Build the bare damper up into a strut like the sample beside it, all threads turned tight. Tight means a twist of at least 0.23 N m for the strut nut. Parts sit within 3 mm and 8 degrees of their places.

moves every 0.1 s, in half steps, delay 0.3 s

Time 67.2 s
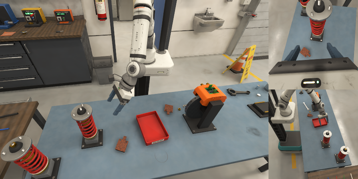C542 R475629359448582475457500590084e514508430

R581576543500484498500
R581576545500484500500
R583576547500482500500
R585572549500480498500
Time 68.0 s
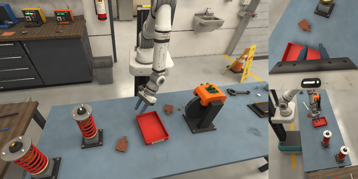C542 R510659377455582464437500577036e533520416

R599546554500470500500
R605540552500468500500
R609534550500464498500
R609526548502462498500
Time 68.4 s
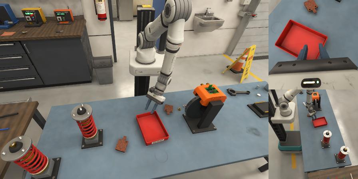C542 R528671388463582457424500565036e549530411

R611522548502462500500
R615516544500462500500
R617510542500462498500
R617506540502464498500
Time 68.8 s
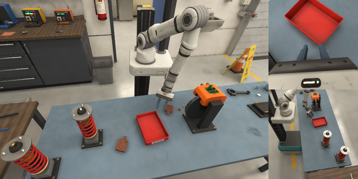C542 R549678398475582449411500545036e571538416

R611504536502466500500
R594506523500472500500
R568506515500480498500
R536506507502490498500
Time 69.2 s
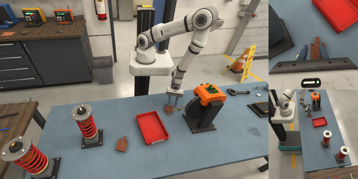C542 R573680407489583445402500520036e589540430

R514502502
hold
hold
hold
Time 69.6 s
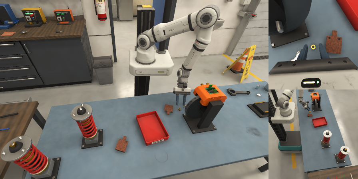C542 R587682411497583444400500505036e596541438

R498514494
R496528488
R496538488
R496536492
R498530496498502500500
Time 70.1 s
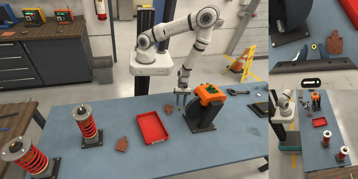C542 R588682411497583444400500505036e596541438

R498526498
R500516500500500500500
hold
hold
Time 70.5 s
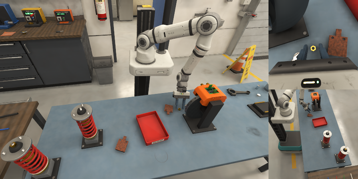C542 R587690409497583444400500506036e598549434

R500498500500500500464
hold
hold
hold
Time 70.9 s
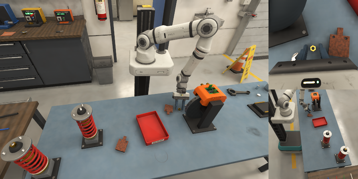C542 R587692409497583444400500506036e599551433

hold
hold
hold
hold
